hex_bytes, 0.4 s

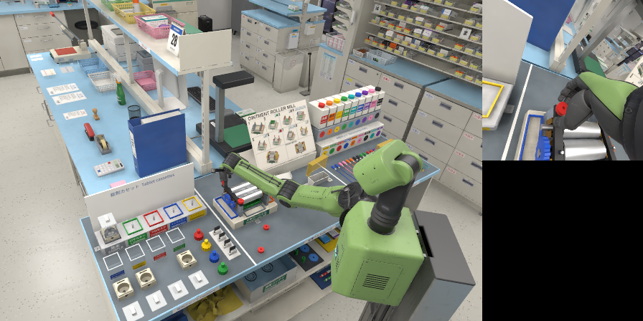R -24 1071 1295, 1 100 0, -20 0 98, 36, tips 15 21 125, 24 72 126, 7 72 125, -10 40 66. Base. Camera 1209, 3 58 81, 100 -5 0

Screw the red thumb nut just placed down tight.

8C29967C78268A87B99ED800800800800800800800800800800800800800800800
